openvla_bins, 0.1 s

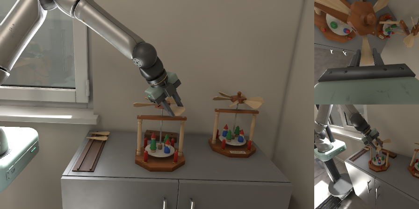R 63 15 868, 46 73 51, 70 -64 30, 34. Camera 492, 5 -96 -29

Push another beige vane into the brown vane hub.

127 128 129 128 128 128 56
